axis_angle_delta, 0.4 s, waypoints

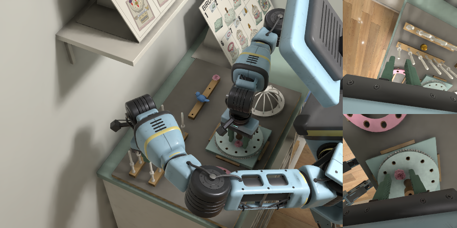R 395 79 871, 0 0 -100, 100 -9 0, 42. L 587 319 978, -1 1 -100, 17 -99 -1, 24. Base. Camera 41 997 2196, 35 -53 -77, -87 -49 -6

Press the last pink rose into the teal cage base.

right position: 3.0 -2.0 4.4; rotation: -0.73 0.65 0.22 0.1
left position: 0.0 0.0 0.0; rotation: -0.13 -0.95 -0.29 0.1
